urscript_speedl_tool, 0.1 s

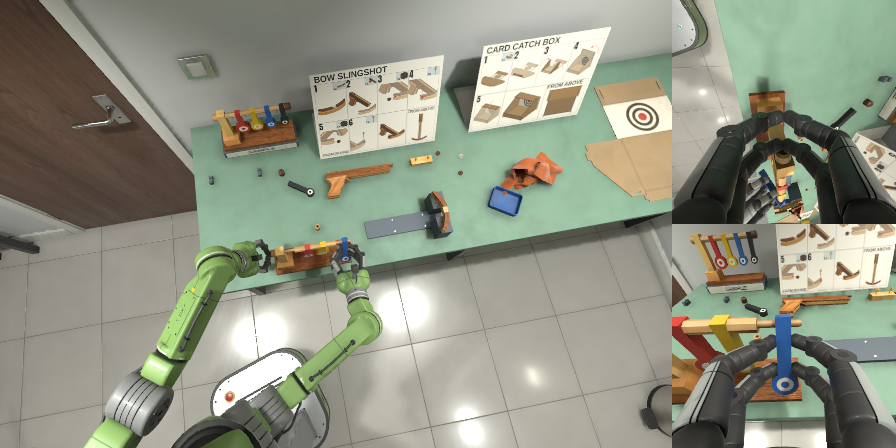R 32 1090 235, -18 43 88, 98 5 18, 11, tips 18 -13 146, 18 14 147, -18 14 146, -18 -13 146. L -213 1052 214, 21 93 29, -18 -26 95, 0, tips 19 6 146, 18 -7 146, -18 -8 146, -18 5 146. Base. Camera 2052, 0 96 28, 100 0 0

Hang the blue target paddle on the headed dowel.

speedl(in_tool([0.000, 0.000, 0.000, 0.00, 0.00, 0.00]), a=5) # right
rq_move(231) # right
set_thumb([0.000, 0.000, 0.000]) # right
set_index([0.000, 0.014, 0.003]) # right
set_middle([0.000, 0.015, 0.003]) # right
set_ring([0.000, -0.013, 0.002]) # right
speedl(in_tool([0.000, 0.000, 0.000, 0.00, 0.00, 0.00]), a=5) # left
rq_move(255) # left
set_thumb([0.000, 0.000, 0.000]) # left
set_index([0.000, 0.000, 0.000]) # left
set_middle([0.000, 0.000, 0.000]) # left
set_ring([0.000, 0.000, 0.000]) # left
set_base([0.000, 0.000, 0.00])
